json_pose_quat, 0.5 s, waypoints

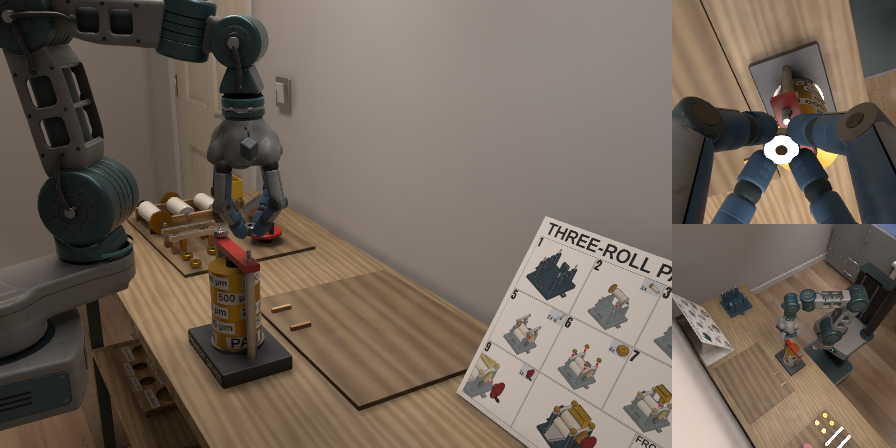R 413 -73 253, 1 0 -100, -44 90 -1, 19, tips 0 -20 156, 17 0 158, 0 19 157, -21 0 157. Base. Camera 77 -904 562, 48 82 -33, 87 -50 1
{"arm": {"position": [0.413, -0.073, 0.253], "rotation": [0.006, -0.227, 0.974, -0.002], "gripper": 0.019, "thumb": [0.000, -0.020, 0.156], "index": [0.017, 0.000, 0.158], "middle": [0.000, 0.019, 0.157], "ring": [-0.021, 0.000, 0.157]}, "base": [0.000, 0.000, 0.000]}

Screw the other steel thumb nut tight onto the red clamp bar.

{"arm": {"position": [0.410, -0.074, 0.250], "rotation": [0.002, -0.226, 0.974, -0.001], "gripper": 0.004, "thumb": [0.000, -0.008, 0.151], "index": [-0.007, 0.001, 0.144], "middle": [-0.001, -0.004, 0.144], "ring": [0.003, 0.001, 0.145]}, "base": [0.000, 0.000, -0.001]}
